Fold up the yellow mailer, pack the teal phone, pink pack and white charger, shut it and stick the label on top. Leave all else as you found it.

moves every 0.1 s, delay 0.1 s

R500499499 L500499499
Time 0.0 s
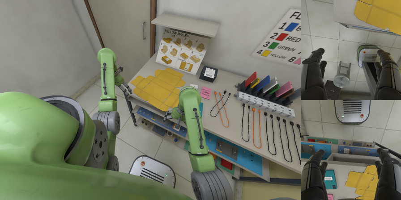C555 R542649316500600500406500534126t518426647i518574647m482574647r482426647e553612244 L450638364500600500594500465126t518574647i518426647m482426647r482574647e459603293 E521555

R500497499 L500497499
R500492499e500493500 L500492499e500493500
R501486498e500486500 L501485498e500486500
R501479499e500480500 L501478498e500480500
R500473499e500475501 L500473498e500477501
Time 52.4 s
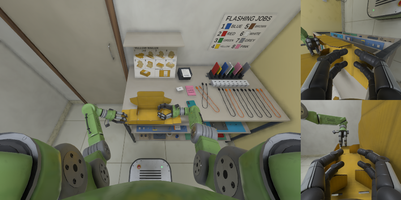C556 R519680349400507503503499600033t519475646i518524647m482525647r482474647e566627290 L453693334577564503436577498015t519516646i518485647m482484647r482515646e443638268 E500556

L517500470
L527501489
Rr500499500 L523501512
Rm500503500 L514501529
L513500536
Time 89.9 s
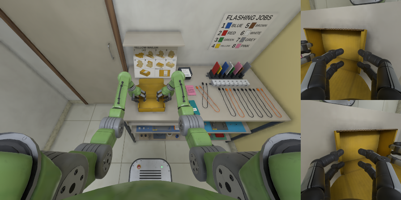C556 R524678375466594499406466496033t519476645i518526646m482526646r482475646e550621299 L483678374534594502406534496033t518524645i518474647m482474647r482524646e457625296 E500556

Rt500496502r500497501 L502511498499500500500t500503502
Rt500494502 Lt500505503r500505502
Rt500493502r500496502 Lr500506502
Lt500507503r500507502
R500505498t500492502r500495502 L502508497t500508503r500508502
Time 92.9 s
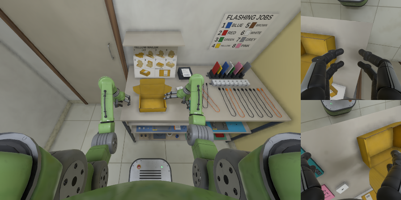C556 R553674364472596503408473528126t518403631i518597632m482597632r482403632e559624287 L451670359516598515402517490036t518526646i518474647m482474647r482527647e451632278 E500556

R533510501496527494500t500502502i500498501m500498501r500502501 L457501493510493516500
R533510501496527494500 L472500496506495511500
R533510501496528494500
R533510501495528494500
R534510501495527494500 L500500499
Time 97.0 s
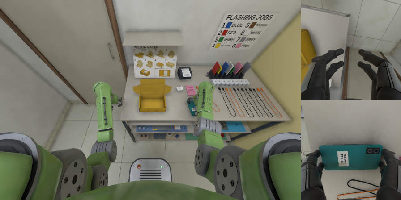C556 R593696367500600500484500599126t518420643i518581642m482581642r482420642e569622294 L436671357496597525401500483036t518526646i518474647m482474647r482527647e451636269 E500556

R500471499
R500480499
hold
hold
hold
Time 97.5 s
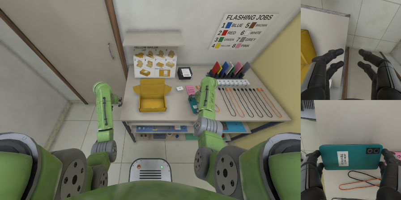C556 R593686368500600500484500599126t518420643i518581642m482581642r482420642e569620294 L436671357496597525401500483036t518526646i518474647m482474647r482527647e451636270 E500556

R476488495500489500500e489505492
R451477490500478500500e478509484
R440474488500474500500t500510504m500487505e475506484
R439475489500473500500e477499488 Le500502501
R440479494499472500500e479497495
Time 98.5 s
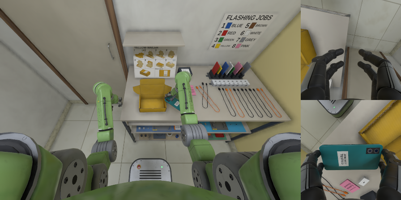C556 R546671364501600500419501559126t518420643i518581642m482581642r482420643e551621288 L436671357496597525401500483036t518526646i518474647m482474647r482527647e451637270 E500556

R441491509500471500500
R442491510500472500500
R443492510500472501500
R447492510500474501500
R467494506500483501500i500488505m500488505r500513505
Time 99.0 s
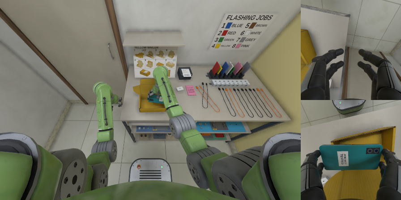C556 R514667369501600499400501509126t518420643i518581642m482581642r482420643e538616296 L436671357496597525401500483036t518526646i518474647m482474647r482527647e451637270 E500556

R489497501
hold
R503498498501501501500
hold
R501501499
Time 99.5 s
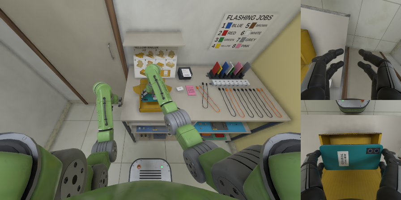C556 R506666370501600500400501494126t518421643i518582642m482582642r482420643e534614299 L436671356496597525401500483036t518526646i518474647m482474647r482527647e451637269 E500556

R500513503
R500524506
R501530507
R502531506
R502532503
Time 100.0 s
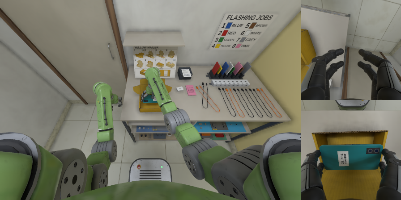C556 R506675372500600499400500495126t518421643i518582642m482582642r482420643e533615301 L436671357496597525401500483036t518526646i518474647m482474647r482527647e451637269 E500556

R501532500
R501533498
R500531498
R500524499
R500515499
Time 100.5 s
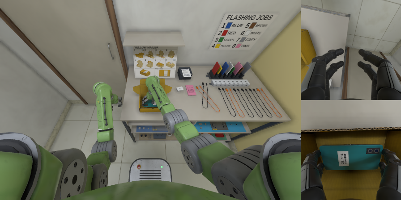C556 R506693373500600499400500495126t518421643i518582642m482582642r482420643e533618302 L436671357496597525401500483036t518526646i518474647m482474647r482527647e451637269 E500556

R501507499
hold
hold
hold
hold
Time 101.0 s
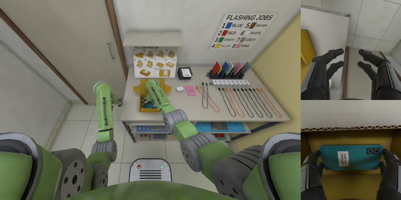C556 R506697373500600500400500495126t518421643i518582642m482582642r482420643e533619303 L436671357496597525401500483036t518526646i518474647m482474647r482527647e451637269 E500556

hold
R501500499t500505502i500494502m500493503r500506502
Rt500501500i500500501m500500501r500500501
Rt500499499i500501499m500501499r500499499
Rt500498499i500501499m500501499r500498499
Rt500497498i500501498m500501498r500498498
Rt500497498i500502498m500502498r500497498
Ri500503498m500503498
Rt500497499i500502499m500502499
Rt500498499r500498499
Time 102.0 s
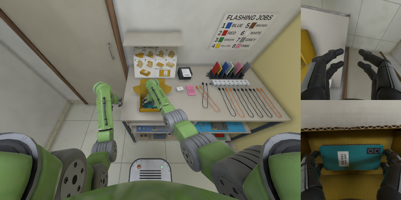C556 R506697374500600500400500495126t519415640i518587639m482586639r482416640e533619303 L436671357496597525401500483036t518526646i518474647m482474647r482527647e451637269 E500556

R500498499t500498499
Rr500498499
hold
R501490498
R501474498
R501463498
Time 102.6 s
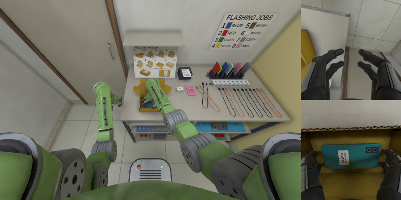C556 R506694373500600500400500495126t519414639i518587639m482586639r482414639e533619302 L436671357496597525401500483036t518526646i518474647m482474647r482527647e451637269 E500556

R501461498
R501463492
R501467483e502502489
R501476481
R501489489
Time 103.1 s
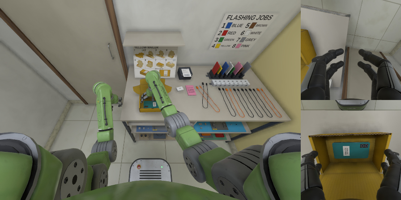C556 R506675369500600501400500495126t519414639i518587639m482586639r482414639e534618298 L436671357496597525401500483036t518526646i518474647m482474647r482527647e451637269 E500556

R501497496
hold
hold
hold
hold
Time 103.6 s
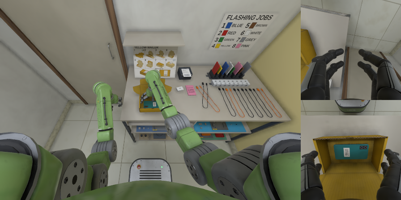C556 R506674368500600500400500495126t519414639i518587639m482586639r482414639e534618296 L436671357496597525401500483036t518526646i518474647m482474647r482527647e451637269 E500556

hold
R501499498
hold
R501499499
hold
R504499499500502500500t500502502i500498502m500497502r500503502 L497499498500499500500
R521499496500511500500t500505503i500496503m500495503r500505503 L475499492501493500500
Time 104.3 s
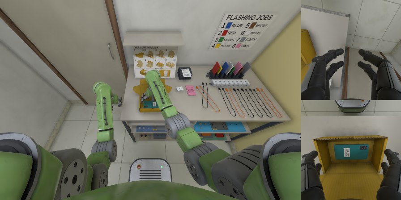C556 R506674368500600500400500495126t519414639i518587639m482586639r482414639e535618296 L436671357496597525401500483036t518526646i518474647m482474647r482527647e451637270 E500556

R540498492500520500500t500505503i500495503m500495503r500505503 L452499485501487500500
R549498490500525500500t500505503i500494504m500496503r500505503 L440499482500484500500
R550498491500526500500i500495503m500496503 L443499482500485500500
R550498492500526500500t500501500i500496502r500504502 L465499489500491501500
R550498492500526500500t500512504i500480507m500480507r500520507 L488499496
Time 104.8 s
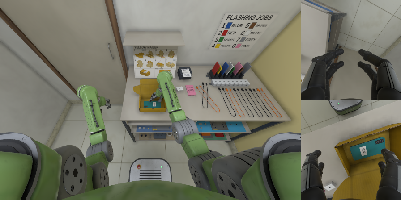C556 R525673365500600500404500530126t519420643i518581643m482581643r482420643e543621291 L413671350491597524407501463036t518526646i518474647m482474647r482527647e446637268 E500556

R550499493500526499500t500499500i500497502m500496502r500501501 L499499499500499501500
R548499495500525499500t500510504i500485505m500485505r500515505
R545499498500525500500t500495498i500509496m500509496r500490496
R541500501500526500500r500492497
R536500507500526499500i500511496e512497510
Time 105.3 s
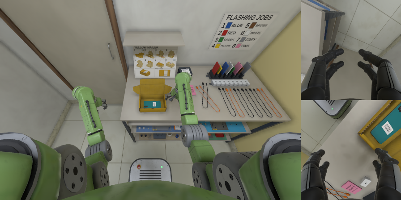C556 R551673363499600500429499570124t519428646i518568648m482568648r482432648e553621286 L409671349490597524408500460036t518526646i518474647m482474647r482527647e445637268 E500556

R531501513500525499500m500505498
R526503520500525499500t500499500
R521503526500526499500
R517503530501526500500
R515503529501524500500
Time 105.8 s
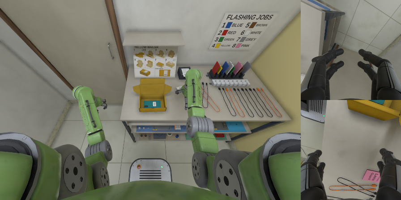C556 R567674372500600499470501595126t519421644i518579644m482579644r482421644e559616296 L409670349490597524408500460036t518526646i518474647m482474647r482527647e445637268 E500556

R509501518501515500500
hold
R499499499
hold
L500499499
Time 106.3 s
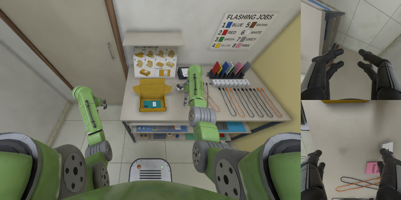C556 R570674381500600499493501600126t519421644i518579644m482579644r482421644e561612304 L409670348490597524408500460036t518526646i518474647m482474647r482527647e445637267 E500556

hold
R500501500
R499501500
hold
hold
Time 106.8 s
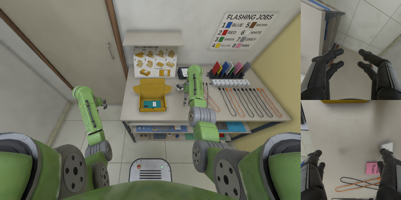C556 R570675381500600500493500600126t519421644i518579644m482579644r482421644e561612304 L409670349490597524408500460036t518526646i518474647m482474647r482527647e445637267 E500556

hold
B503498500
B511492500
B522484500
B532476500
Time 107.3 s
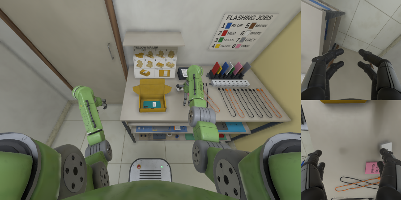C556 R571674382500600500493500600126t519421644i518579644m482579644r482421644e562612306 L410670350490597524408501460036t518526646i518474647m482474647r482527647e446637269 E500556

B540470499
B544467499
B545467499
B542469500
B537473500
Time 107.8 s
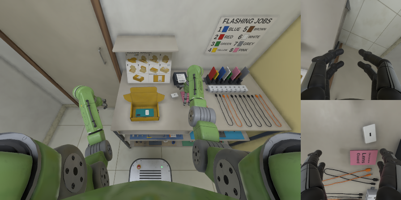C556 R570676381500600499493501600126t519421644i518579644m482579644r482421644e560612303 L409670349490597523408500460036t518526646i518474647m482474647r482527647e444637267 E500556

B528479500
B517487499
hold
hold
hold
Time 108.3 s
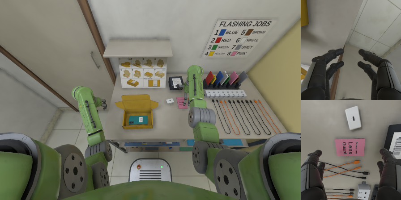C556 R569675380500600499493501600126t519421644i518579644m482579644r482421644e559612301 L409670347489597524408500460036t518526646i518474647m482474647r482527647e444637265 E500556

hold
hold
hold
hold
hold
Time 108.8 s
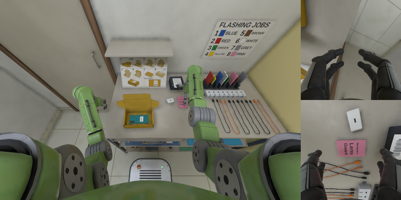C556 R570675381500600500493500600126t519421644i518579644m482579644r482421644e561612305 L410670349490597524408500460036t518526646i518474647m482474647r482527647e445637268 E500556

hold
hold
R501517498
R504537499
R505545499
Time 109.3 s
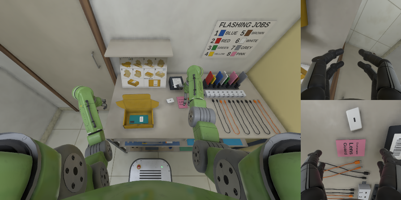C556 R570677381500600500493500600126t519421644i518579644m482579644r482421644e561613305 L410670349490597524408500460036t518526646i518474647m482474647r482527647e445637268 E500556

R504541500
R502530499
R500517499
R499507498
hold
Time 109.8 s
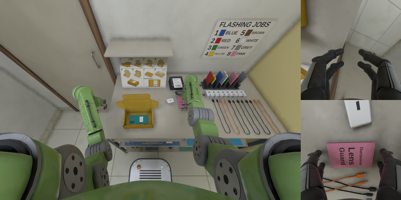C556 R572696381500600499493501600126t519421644i518579644m482579644r482421644e562616306 L409670348490597524408500460036t518526646i518474647m482474647r482527647e445637267 E500556

hold
hold
hold
hold
hold
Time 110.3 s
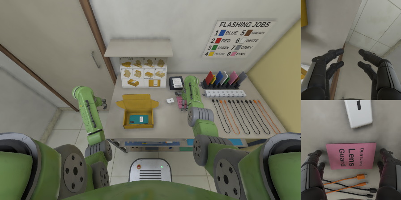C556 R572697381500600500493500600126t519421644i518579644m482579644r482421644e562617306 L409670349490597524408500460036t518526646i518474647m482474647r482527647e445637268 E500556

hold
R501498499
hold
R500499499
hold
Rt500508503i500493503m500495503r500507503
Rt500514503i500488503m500490503r500513503
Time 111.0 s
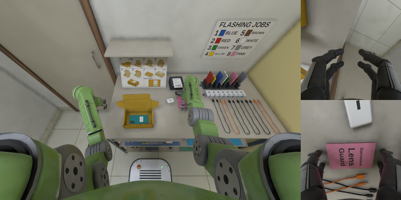C556 R572696381500600500493500600126t519421644i518579644m482579644r482421644e562616306 L409670349490597524408500460036t518526646i518474647m482474647r482527647e445637268 E500556

Ri500488502m500489502r500513502
Rt500506501i500489501m500490501r500511501
Ri500489500m500489500r500511500
Rt500491499i500498501m500498501r500501501
Rt500494500i500494502m500495502r500507502
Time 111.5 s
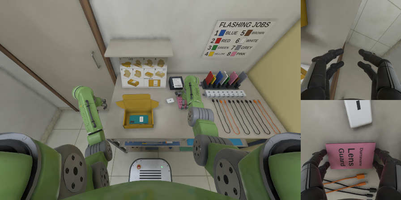C556 R572696381500600500493500600117t518433647i518565646m482566646r482434646e562616306 L409670349490597524408500460036t518526646i518474647m482474647r482527647e445637268 E500556

Rt500498500i500491503m500492503r500511503
R500498499
R500495499m500492502
R500491499
R500492499
hold
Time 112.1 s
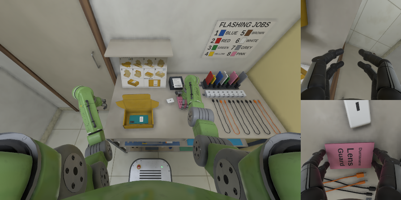C556 R572695381500600500493500600118t519429647i518563648m482564648r482433646e562616306 L409670349490597524408500460036t518526646i518474647m482474647r482527647e445637267 E500556

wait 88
Rt500499500i500494501m500494501r500510502
R500498499r500511502
Ri500493501m500493501
hold
Rr500512503
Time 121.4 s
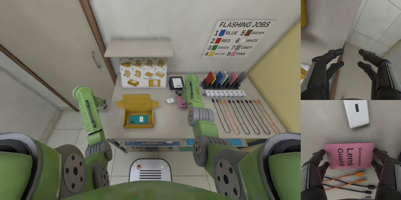C556 R572694381500600500493500600118t519428647i518563648m482563648r482432646e562616306 L409670349490597524408500460036t518526646i518474647m482474647r482527647e445637268 E500556

hold
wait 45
R500497499
R500493499
R500488498
R500484498
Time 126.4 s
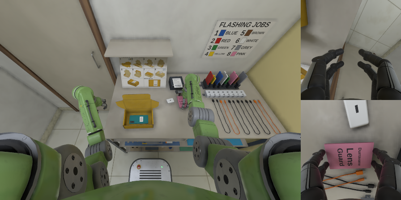C556 R572692381500600500493500600118t519428647i518562648m482563648r482432646e562616306 L409670349490597524408500460036t518526646i518474647m482474647r482527647e445637267 E500556

R500481499
R500482499
R500489499
hold
hold
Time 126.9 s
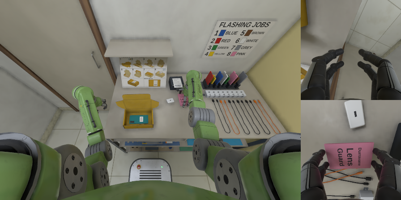C556 R572685381500600500493500600118t519428647i518562648m482563648r482432646e561614305 L409670349490597524408500460036t518526646i518474647m482474647r482527647e445637268 E500556

hold
hold
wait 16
R488492478500490500500
R475486458500481500500
R469484448500477500500
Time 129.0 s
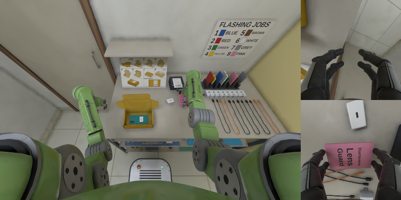C556 R570684378500600500487500599118t519428647i518562648m482563648r482432646e560616301 L409670348490597524408500460036t518526646i518474647m482474647r482527647e445637267 E500556

R469483448500476500500
R469484449499476500500
R469485452498477500500
R467487456498477500500
R464488461498476501500
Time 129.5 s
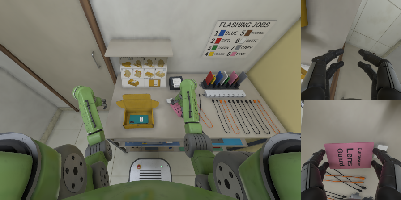C556 R554675352501600501447499585118t519428647i518562648m482563648r482432646e554623275 L410670349490597524408500460036t518526646i518474647m482474647r482527647e445637268 E500556

R460491468499477501500
R457494474499478500500
R456497482499480500500
R455498489499481501500
R456501495499483501500
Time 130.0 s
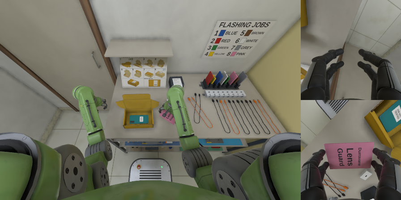C556 R533671336501600501418500557118t519428647i518562648m482563648r482432646e551623262 L409670349490597524408500460036t518526646i518474647m482474647r482527647e445637268 E500556

R457502499499484501500
R457502500499485501500
R457502500500485501500
R458502500500485501500
R458502501500485501500
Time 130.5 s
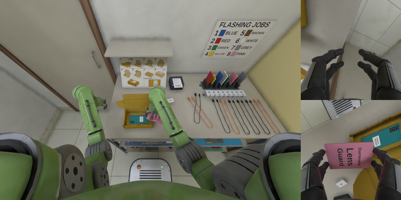C556 R509672334501600500405501530118t519428647i518562648m482563648r482432646e544622267 L410670349490597524408500460036t518526646i518474647m482474647r482527647e445637268 E500556

R458502501500485501500
R458502501501485501500
R459502501501485501500
R461502501500486501500
R476501500500492501500
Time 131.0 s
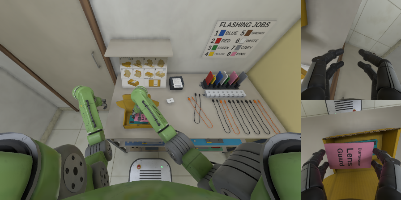C556 R487674335501600500400501502118t519428647i518562648m482563648r482432646e533621274 L410670349490597524408500460036t518526646i518474647m482474647r482527647e445637268 E500556

hold
R501499499
hold
hold
hold
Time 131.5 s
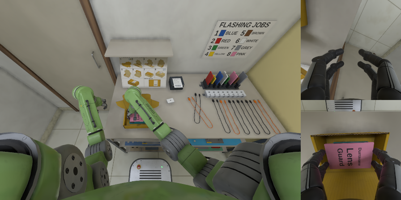C556 R480674335500600500400500495118t519428647i518562648m482563648r482432646e530620276 L410670349490597524408500460036t518526646i518474647m482474647r482527647e445637268 E500556

hold
hold
hold
hold
Re500508500
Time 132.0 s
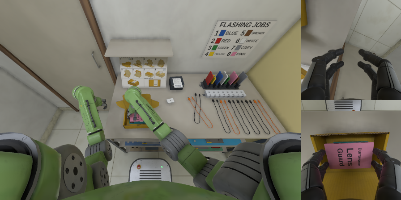C556 R480674335500600500400500495118t519428647i518562648m482563648r482432646e530620276 L410670349490597524408500460036t518526646i518474647m482474647r482527647e446637268 E500556

hold
hold
hold
Re500505500
hold
hold
